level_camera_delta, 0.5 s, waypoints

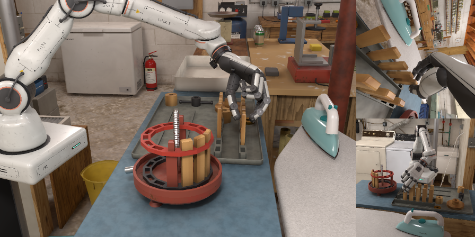R 196 411 1025, -12 79 -60, 98 0 -20, 25, tips 21 43 177, 34 89 178, 9 89 178, -14 57 94, -30 55 85. Base. Camera 538, -1 38 93, 100 2 0

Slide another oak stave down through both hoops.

R500499500500500500485t500508500i500491500m500493500r500500499l500500500 B500500500
